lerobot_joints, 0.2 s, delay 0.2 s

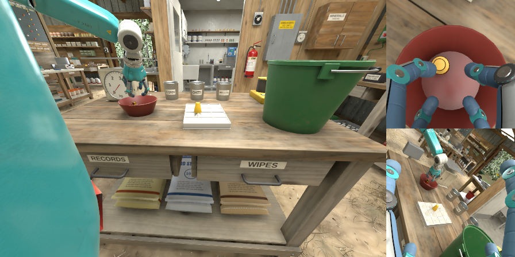R joints 55 37 -8 99 123 -72 59, 438 -98 408, -15 99 -7, 99 14 -9, 126, tips 0 -73 123, 72 0 123, 0 72 123, -72 0 123. L joints -13 103 -3 107 -114 73 58, 338 664 102, 9 50 -86, 80 47 36, 45, tips 0 29 123, 29 0 123, 0 -29 123, -29 0 123. Torso joints 408. Camera 137 67 227, 59 65 -48, 74 -67 0
{"right_j1.pos": 55.5, "right_j2.pos": 37.2, "right_j3.pos": -8.3, "right_j4.pos": 99.1, "right_j5.pos": 122.9, "right_j6.pos": -72.3, "right_j7.pos": 59.2, "right_grip.pos": 100, "right_thumb_x.pos": 0.0, "right_thumb_y.pos": -72.5, "right_thumb_z.pos": 123.2, "right_index_x.pos": 72.4, "right_index_y.pos": 0.0, "right_index_z.pos": 123.3, "right_middle_x.pos": 0.0, "right_middle_y.pos": 72.4, "right_middle_z.pos": 123.3, "right_ring_x.pos": -72.4, "right_ring_y.pos": 0.0, "right_ring_z.pos": 123.3, "left_j1.pos": -13.4, "left_j2.pos": 102.9, "left_j3.pos": -3.2, "left_j4.pos": 106.7, "left_j5.pos": -114.1, "left_j6.pos": 72.8, "left_j7.pos": 58.1, "left_grip.pos": 36, "left_thumb_x.pos": 0.0, "left_thumb_y.pos": 29.2, "left_thumb_z.pos": 122.9, "left_index_x.pos": 29.5, "left_index_y.pos": 0.0, "left_index_z.pos": 123.1, "left_middle_x.pos": 0.0, "left_middle_y.pos": -29.2, "left_middle_z.pos": 122.7, "left_ring_x.pos": -29.3, "left_ring_y.pos": 0.0, "left_ring_z.pos": 123.1, "t1.pos": 407.5}

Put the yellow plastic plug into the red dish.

{"right_j1.pos": 55.5, "right_j2.pos": 37.3, "right_j3.pos": -8.3, "right_j4.pos": 99.1, "right_j5.pos": 123.0, "right_j6.pos": -72.3, "right_j7.pos": 59.2, "right_grip.pos": 100, "right_thumb_x.pos": 0.0, "right_thumb_y.pos": -72.5, "right_thumb_z.pos": 123.2, "right_index_x.pos": 72.3, "right_index_y.pos": 0.0, "right_index_z.pos": 123.3, "right_middle_x.pos": 0.0, "right_middle_y.pos": 72.3, "right_middle_z.pos": 123.3, "right_ring_x.pos": -72.3, "right_ring_y.pos": 0.0, "right_ring_z.pos": 123.3, "left_j1.pos": 13.2, "left_j2.pos": 87.0, "left_j3.pos": -18.5, "left_j4.pos": 105.2, "left_j5.pos": -125.7, "left_j6.pos": 81.6, "left_j7.pos": 45.0, "left_grip.pos": 35, "left_thumb_x.pos": 0.0, "left_thumb_y.pos": 29.8, "left_thumb_z.pos": 123.0, "left_index_x.pos": 29.3, "left_index_y.pos": 0.0, "left_index_z.pos": 123.2, "left_middle_x.pos": 0.0, "left_middle_y.pos": -29.3, "left_middle_z.pos": 122.7, "left_ring_x.pos": -29.0, "left_ring_y.pos": 0.0, "left_ring_z.pos": 123.1, "t1.pos": 407.4}
